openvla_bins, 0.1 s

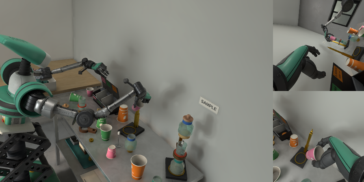R 12 76 1525, -27 71 65, 58 -42 70, 51, tips 16 13 125, 24 78 125, 6 79 125, -10 41 63, -21 40 56. L -232 -116 1866, 76 64 4, -28 27 92, 67, tips 15 -6 124, 24 -88 125, 6 -88 125, -10 -40 65, -22 -39 60. Base. Camera 1795, 10 -89 -45

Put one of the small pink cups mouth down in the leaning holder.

121 114 135 136 127 139 125 128 128 128 128 128 128 128 128 128 128 128 128 128 128 128 129 121 125 120 135 118 177 128 128 128 128 128 128 128 128 128 128 128 128 128 128 128 128 128 128
